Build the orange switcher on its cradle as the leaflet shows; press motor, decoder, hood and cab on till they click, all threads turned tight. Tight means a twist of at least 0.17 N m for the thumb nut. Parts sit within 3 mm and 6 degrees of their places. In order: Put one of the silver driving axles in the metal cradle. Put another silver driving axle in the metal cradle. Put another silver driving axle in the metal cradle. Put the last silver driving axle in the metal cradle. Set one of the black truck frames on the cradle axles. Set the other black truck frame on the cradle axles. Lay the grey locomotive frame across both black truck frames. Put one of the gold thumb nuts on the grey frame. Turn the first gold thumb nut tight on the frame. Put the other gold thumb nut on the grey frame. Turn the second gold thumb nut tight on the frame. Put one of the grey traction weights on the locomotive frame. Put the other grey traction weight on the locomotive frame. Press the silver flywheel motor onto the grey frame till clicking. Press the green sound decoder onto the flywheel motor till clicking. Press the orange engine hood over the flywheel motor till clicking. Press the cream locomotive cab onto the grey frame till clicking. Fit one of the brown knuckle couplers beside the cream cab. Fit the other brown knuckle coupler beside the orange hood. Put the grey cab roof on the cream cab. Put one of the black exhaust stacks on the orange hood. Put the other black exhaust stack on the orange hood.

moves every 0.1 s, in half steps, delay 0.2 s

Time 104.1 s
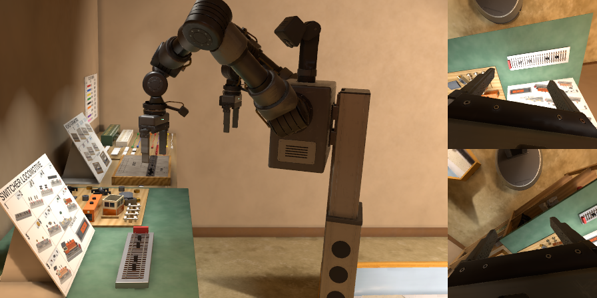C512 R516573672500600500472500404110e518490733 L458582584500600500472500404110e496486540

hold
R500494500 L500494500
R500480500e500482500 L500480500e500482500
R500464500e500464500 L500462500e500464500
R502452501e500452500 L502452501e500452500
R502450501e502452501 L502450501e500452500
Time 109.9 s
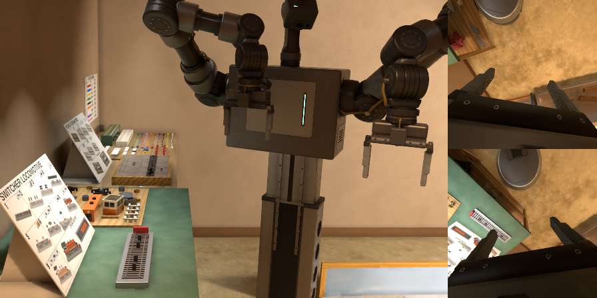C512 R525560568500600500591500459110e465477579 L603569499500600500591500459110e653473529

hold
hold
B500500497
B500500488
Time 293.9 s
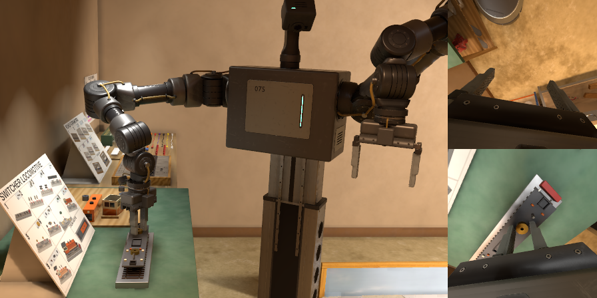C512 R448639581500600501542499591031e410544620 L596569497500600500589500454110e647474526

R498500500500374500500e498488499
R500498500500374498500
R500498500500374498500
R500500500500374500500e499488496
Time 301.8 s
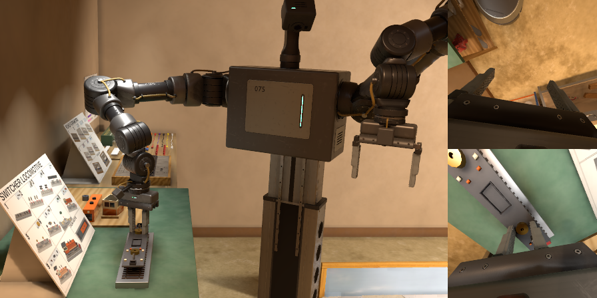C512 R447639581500600501403500524032e410541618 L596569497500600500589500454110e647474526

hold
R500500500500494500500
hold
hold
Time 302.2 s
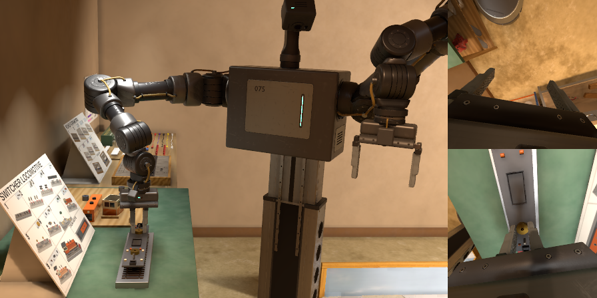C512 R448639581500600501402500480023e411540618 L596569497500600500589500454110e647474525

R500500500500542500500
R500500500500582500500e499500502
R500500500500602500500
R500500500500604502500
R500500500500604502500
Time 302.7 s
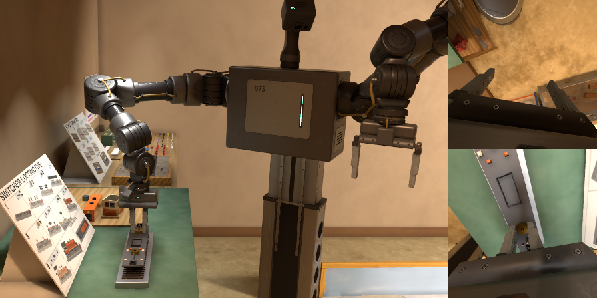C512 R447639581500600501401500516023e410540618 L596569497500600500589500454110e647474525

R500500500500598500500
R500500500500564500500
hold
hold
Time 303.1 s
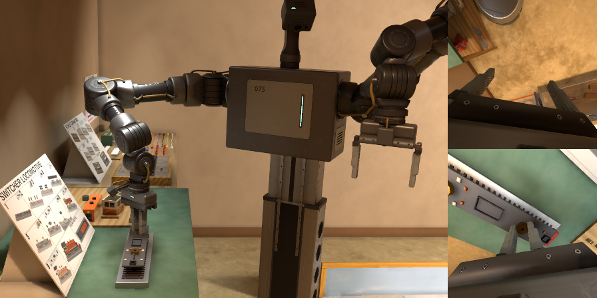C512 R447639581500600500429500570023e410542619 L596569497500600500589500454110e647474525

hold
R500500500500542500500e503496495
R500500500500582500500
R500500500500604502500
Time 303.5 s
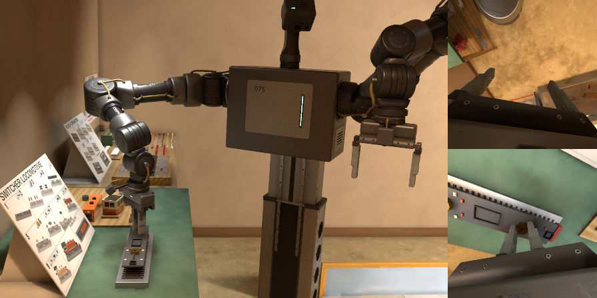C512 R447639581500600500437500578023e410542620 L596569497500600500589500454110e647474525

R502500500502604501500
R502500500502604500500
R500500500500600500500e500506502
R500500500500568500500
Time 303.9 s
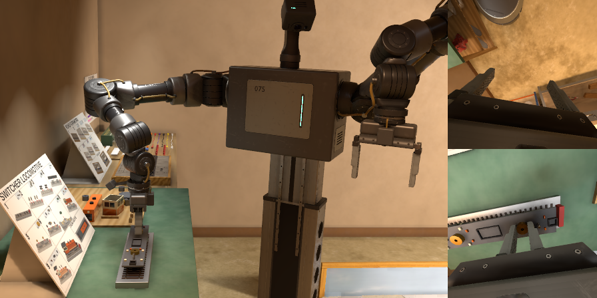C512 R447639581500600500495500600023e410543620 L596569497500600500589500454110e647474525

hold
hold
hold
R500500500500502500510
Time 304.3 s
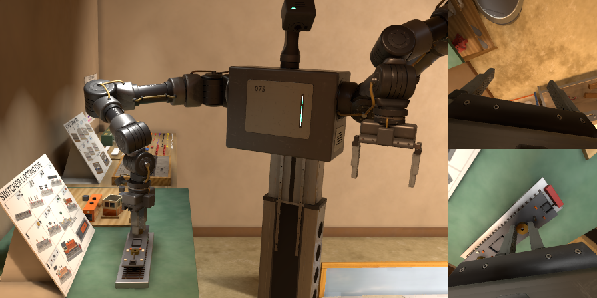C512 R448639581500600500541500591024e410544620 L596569497500600500589500454110e647474525

hold
hold
R500500500
hold
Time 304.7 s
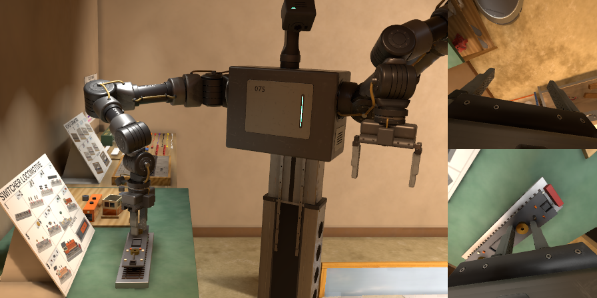C512 R448639581500600500541500591034e410544620 L596569497500600500589500454110e647474525

hold
R500490500
R500478500500500500507
R497460505500502500500
R493448512500504500500e492464518
R480448529500508500500e486450534
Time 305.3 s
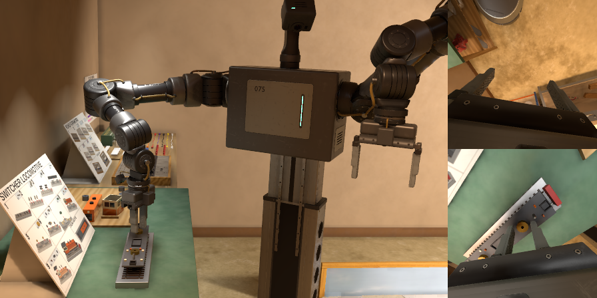C512 R447637581500600500542500591041e410542620 L596569497500600500589500454110e647474525

R466458547500514500500e484452560
R453478569500522500500e480472587
R443494586500526500500
R437506596500528500500
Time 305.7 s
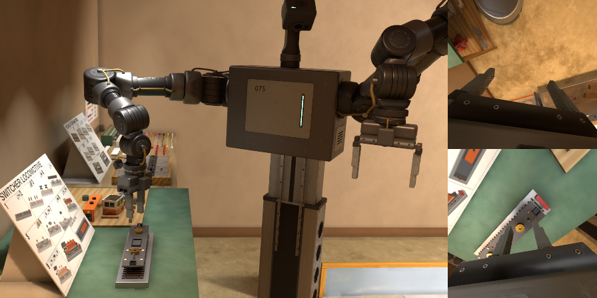C512 R443627588500600500548500588041e407534628 L597569497500600500589500454110e647474525

R435508598502530500500
R435508596502532500500
R435508596500530500500
R435508596500530500500
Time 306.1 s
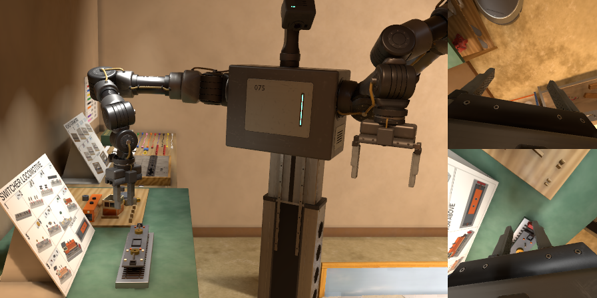C512 R428628609501600500567499574041e405534659 L596569497500600500589500454110e647474525

R433508598500530502500
R433508598500530502500
R433510598500530502500
R435508596500530500500e543514592
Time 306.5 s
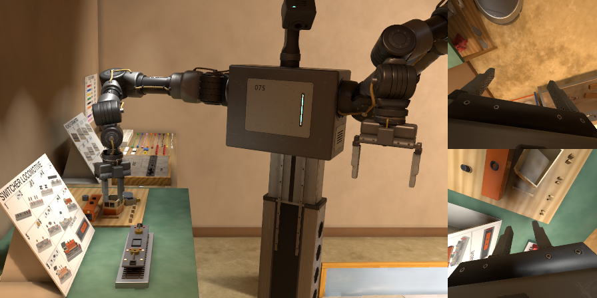C512 R417630627500600500580500560041e409536678 L596569497500600500589500454110e647474525

R435508596500530500500e543514582
R435508596500532500500e542512572
R433508597500530502500e536506557
R433508598502528501500e535506549
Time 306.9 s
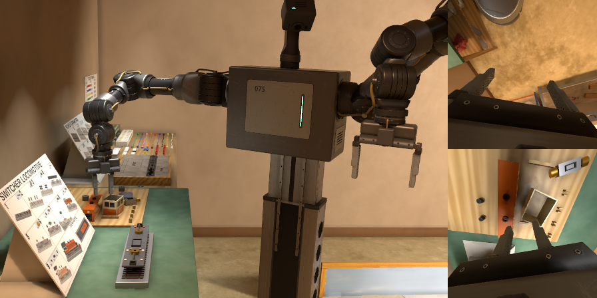C512 R403631646501600500591499542041e417538698 L596569497500600500589500454110e647474525

R435508596502526501500
R434508594500524502500
R434508594500522502500
R442512584500518502500
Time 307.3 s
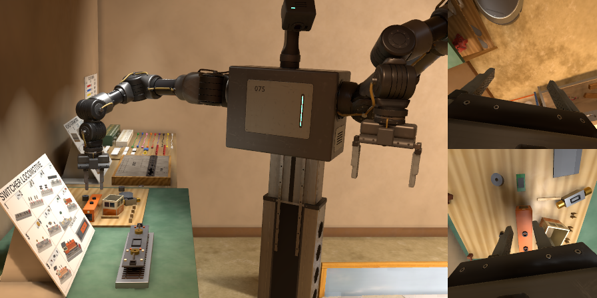C512 R390633666501600500597499524041e424540708 L596569497500600500589500454110e647474525

R451518571500514502500
R465524552502510500500
R478526530e495508489
R489522513500502502500
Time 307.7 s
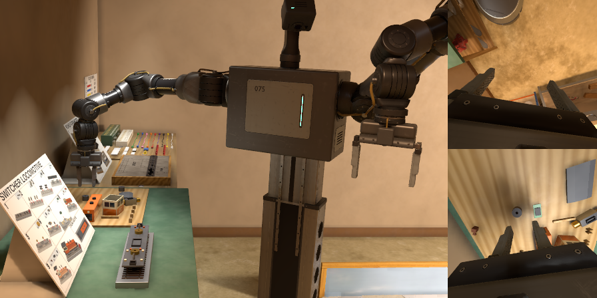C512 R379636683500600500599500512041e426539710 L596569497500600500589500454110e647474525

R495516505
R500508502
R502504500
hold
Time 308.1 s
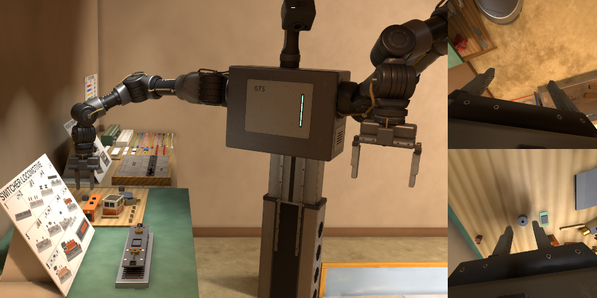C512 R377640685500600500599500510041e424540709 L596569497500600500589500454110e647474525

hold
hold
R500514500
R500530502
R500538502
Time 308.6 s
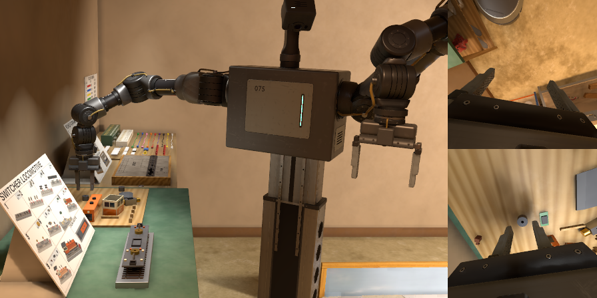C512 R377641685500600500599500510041e424540709 L596569497500600500589500454110e647474525

R500538500e480494476
R500528498
R500516500
R500506500
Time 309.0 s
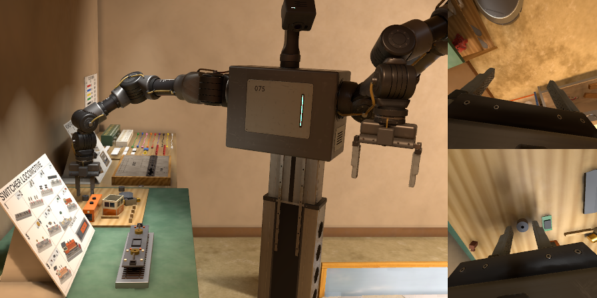C512 R377648685500600500599500510041e421540704 L596569497500600500589500454110e647474525

hold
hold
R500500502500500500472
hold
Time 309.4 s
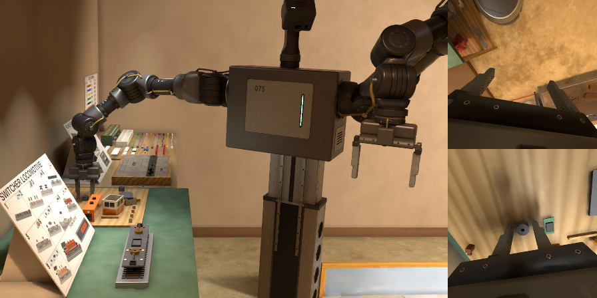C512 R377650685500600500599500510041e421540703 L596569497500600500589500454110e647474525

hold
hold
hold
hold
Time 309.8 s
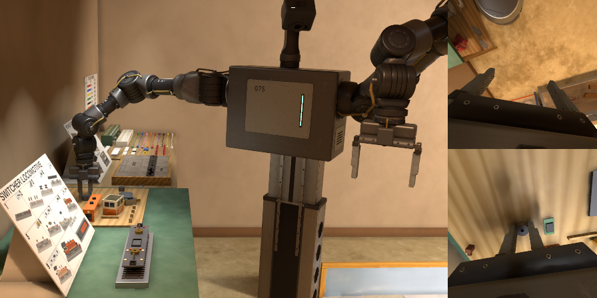C512 R377650685500600500599500510024e421540703 L596569497500600500589500454110e647474525

R500490500
R500478498
R501456498
R504440493
R512432483
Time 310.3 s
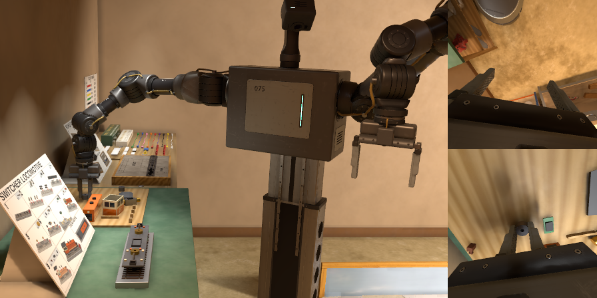C512 R377648685500600500599500510024e421540705 L596569497500600500589500454110e647474525

R521436466
R534454444
R546474425
R554488409
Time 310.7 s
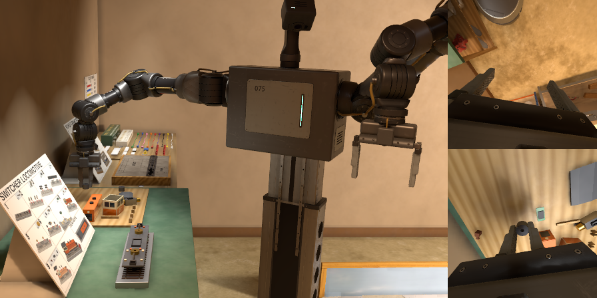C512 R379635682499600500599501510024e425537710 L596569497500600500589500454110e647474525

R556494402500500498500
R558498401
R558498401
R556498402
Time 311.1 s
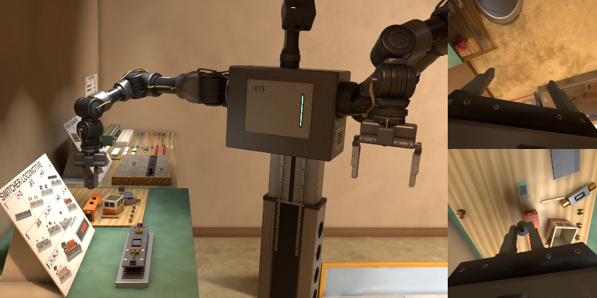C512 R389632665500600501599500510024e423537707 L596569497500600500589500454110e647474525

R556498402
R556498400
R556498400
R556498398
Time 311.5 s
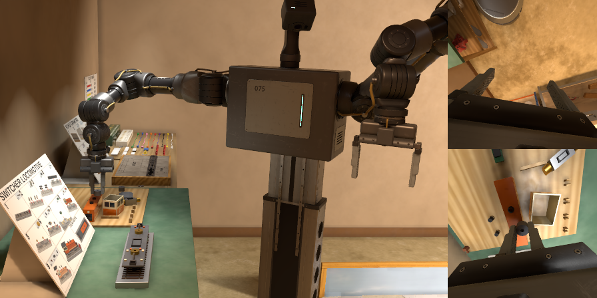C512 R402632643500600501599500510024e415537693 L596569497500600500589500454110e647474525

R554498400
R554498399e468496395 Le498500500
R554498399
R551496397
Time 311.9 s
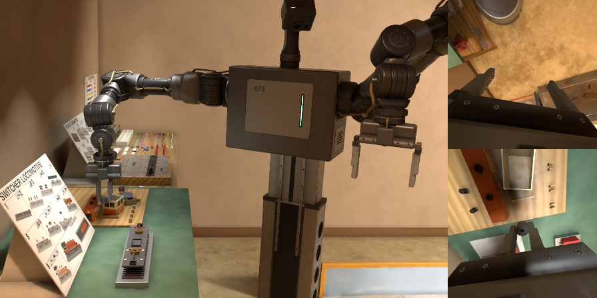C512 R411631625500600501599500510024e409538679 L596569497500600500589500454110e647474525

R552498399
R550498399
R549498398
R549498398
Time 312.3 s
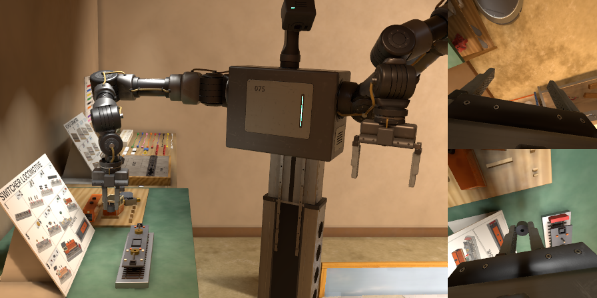C512 R423631601500600501599500510024e405538650 L596569497500600500589500454110e647474525

R551498395e518496380
R549498396
R547496396
R547496396
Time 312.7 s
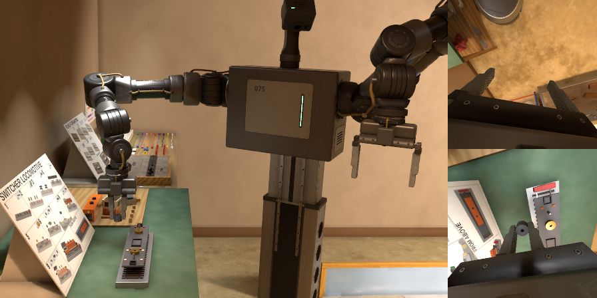C512 R432631583500600501599500510024e407538632 L596569497500600500589500454110e647474525

R547498396
R545498398
R542498401
R538500409e552496419
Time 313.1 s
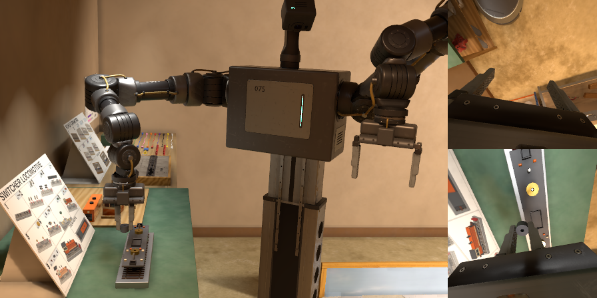C512 R441631562500600501599500510024e414538610 L596569497500600500589500454110e647474526

R533504422e550490428
R525508442e543484446
R517508461
R509506477
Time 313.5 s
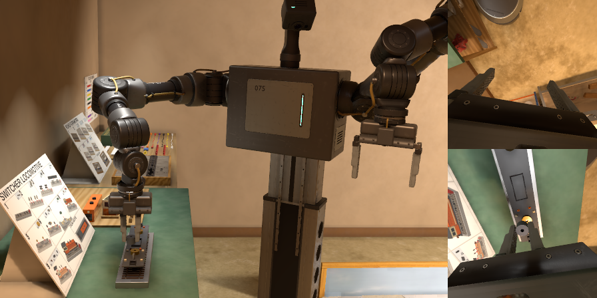C512 R449631543500600501599500510024e424538593 L596569497500600500589500454110e647474525

R503506489
R501506496
hold
R500502500
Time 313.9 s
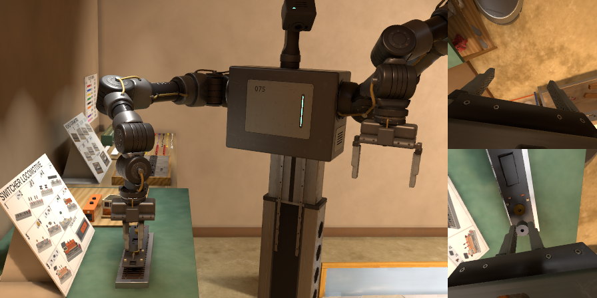C512 R452633537500600500599500510024e429538587 L596569497500600500589500454110e647474526

hold
hold
hold
R500508502
R501516504
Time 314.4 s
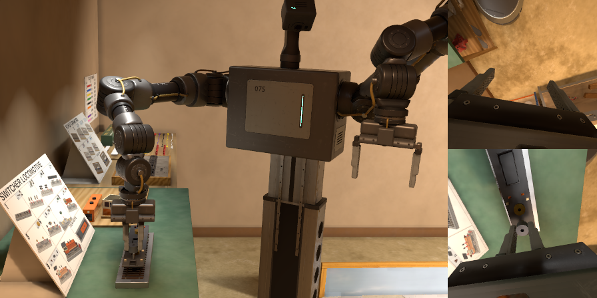C512 R452633537500600500599500510024e429538587 L596569497500600500589500454110e647474526

R503520503
R500518500
R500516500
R500514500
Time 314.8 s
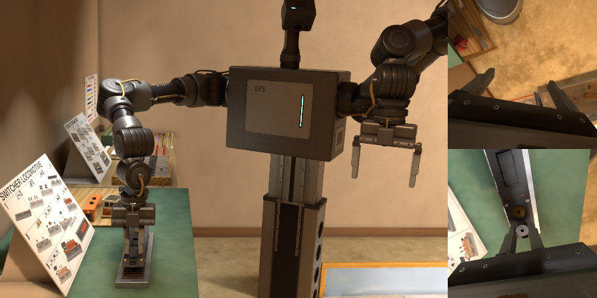C512 R452636538500600500599500510024e429540587 L596569497500600500589500454110e647474526

R500510500
hold
R500502500
hold
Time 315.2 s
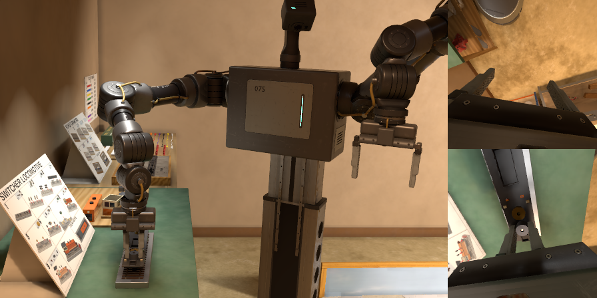C512 R452639537500600500599500510024e430542587 L596569497500600500589500454110e647474526

hold
R500500502500500500511
hold
hold
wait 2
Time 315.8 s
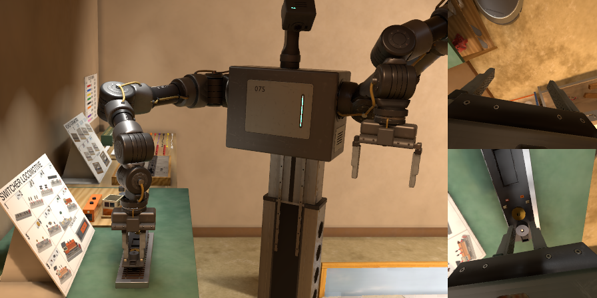C512 R452639538500600500599500510035e430542587 L596569497500600500589500454110e647474526

hold
R500492500
R499480502500500500506
R497466511
R492458527
R488462550
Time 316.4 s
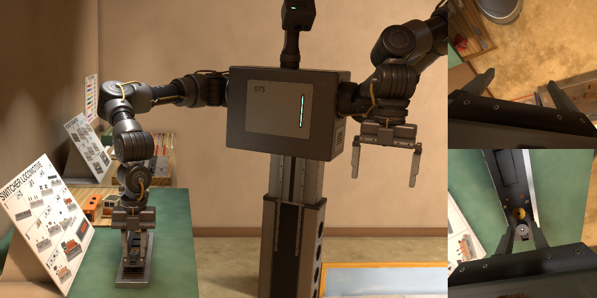C512 R452636538500600500599500510041e429540588 L596569497500600500589500454110e647474526

R481472575e454474558 Le502500500
R476488596
R471498608
R470502614
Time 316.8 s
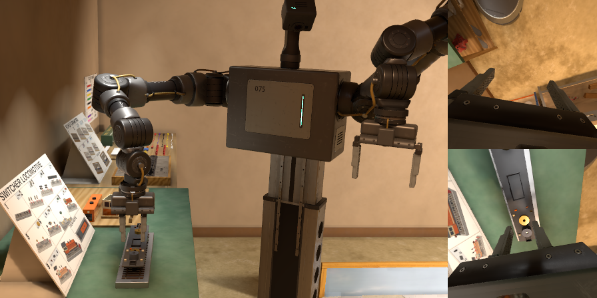C512 R449630547500600500599500510041e423536595 L597569497500600500589500454110e647474525

R470504614
R472504612
R472504614
R472504614e470496606
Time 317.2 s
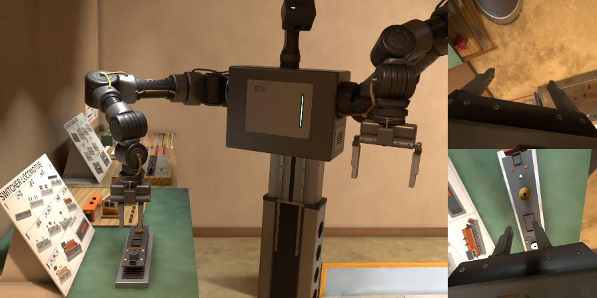C512 R443630572500600500599500510041e410536619 L596569497500600500589500454110e647474525

R472504612
R470502612
R470502614
R470504614
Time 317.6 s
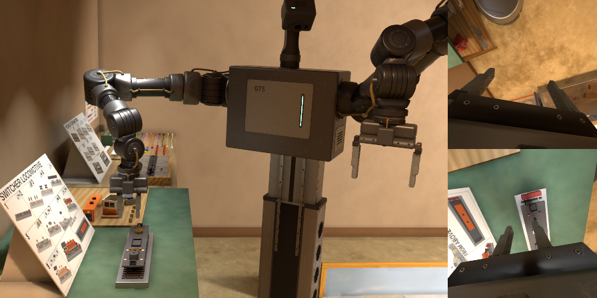C512 R438631592500600500599500510041e406535636 L596569497500600500589500454110e647474525

R472504614
R472504612
R472504612
R472504614
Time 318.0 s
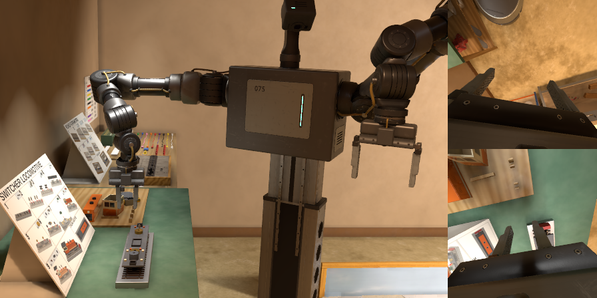C512 R432631615500600500599500510041e405537663 L596569497500600500589500454110e647474525

R472504614
R470504614
R472504612
R472504612
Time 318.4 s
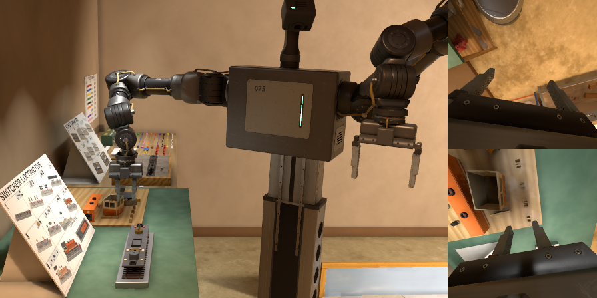C512 R426632638500600500599500510041e414538691 L596569497500600500589500454110e647474525

R470502612
R470502612
R472504612e578496576
R472504612
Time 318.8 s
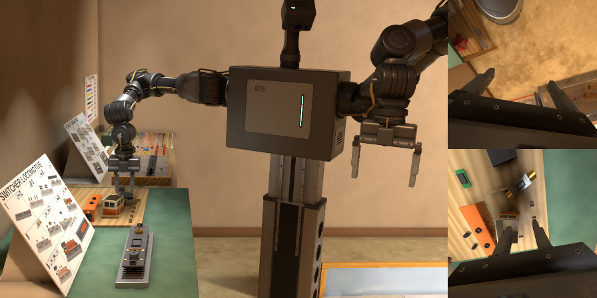C512 R419633663500600500599500510041e433537718 L596569497500600500589500454110e647474525

R470504612
R470502612
R470502612e552492535
R472504612e544494528
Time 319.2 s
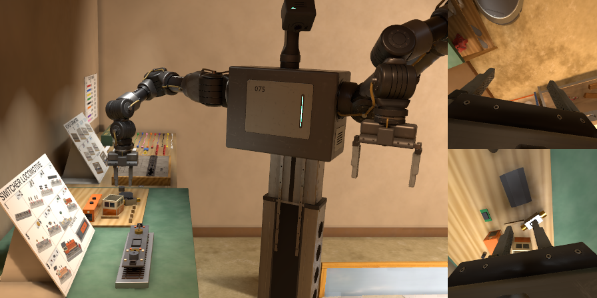C512 R414634686500600500599500510041e446535729 L596569497500600500589500454110e647474526

R473506607e534496521
R475508599
R479514583
R485520557
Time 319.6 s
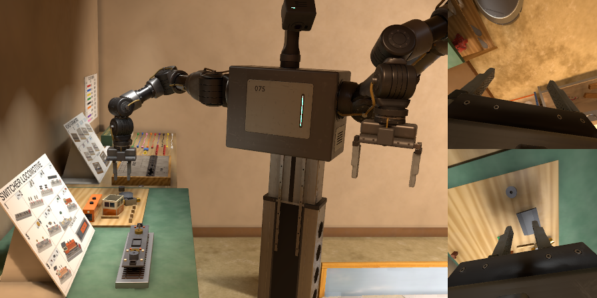C512 R409634706500600500599500510041e453534733 L596569497500600500589500454110e647474525

R490522535
R494520518
R498516507
hold
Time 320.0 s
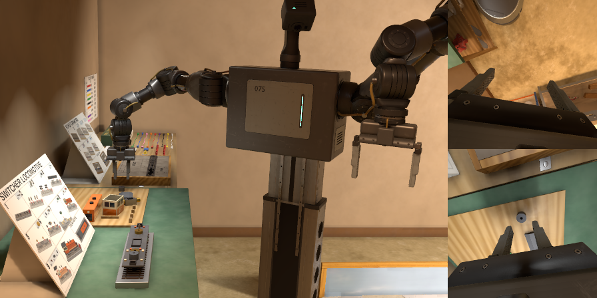C512 R405638719500600500599500510041e454535734 L596569497500600500589500454110e647474525

R500504500
hold
hold
hold
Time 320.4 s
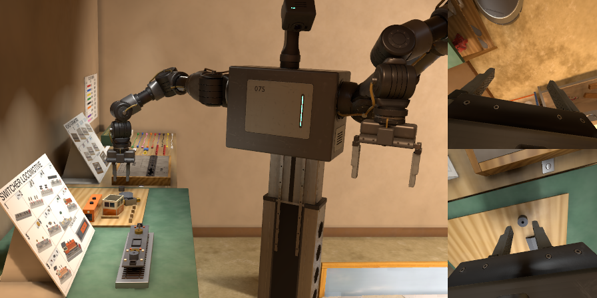C512 R405640720500600500599500510041e453536734 L596569497500600500589500454110e647474525

R502516500
R502530500
R500538500
R500538502
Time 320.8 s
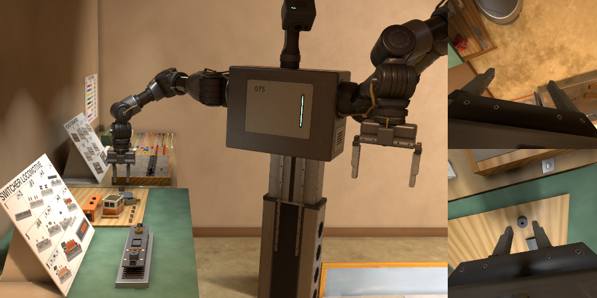C512 R405642720500600500599500510041e453536733 L596569497500600500589500454110e647474525

R500528502
R500516500
hold
R500502500
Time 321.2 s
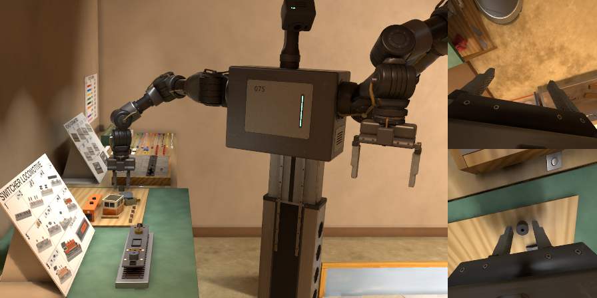C512 R405649720500600500599500510041e451541732 L596569497500600500589500454110e647474525

R500500500
R500500500500500500472
hold
hold
hold
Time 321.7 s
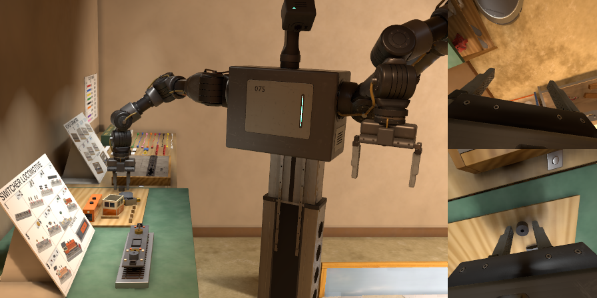C512 R405650720500600500599500510041e451541732 L596569497500600500589500454110e647474525

hold
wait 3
R500490500
R500478500e510494506
R501458496
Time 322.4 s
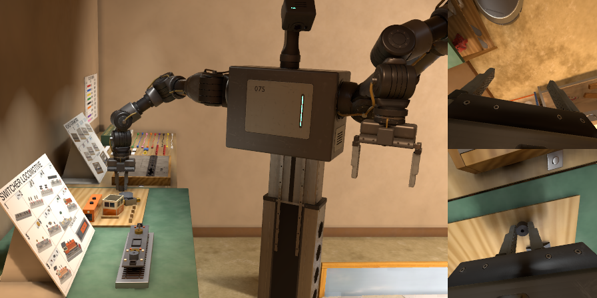C512 R405650720500600500599500510024e451541732 L596569497500600500589500454110e647474525

R505440488
R510436475
R516442455
R523460426
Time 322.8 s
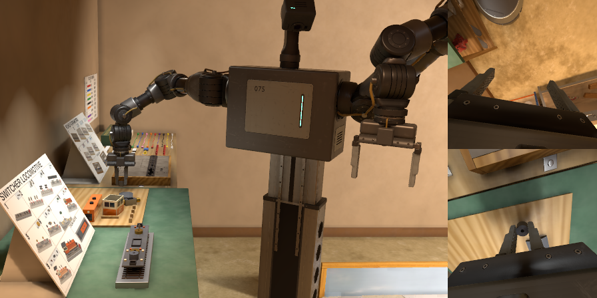C512 R405642719500600500599500510024e453537734 L596569497500600500589500454110e647474525

R529478407
R532490395
R535494391e469514481
R537496388
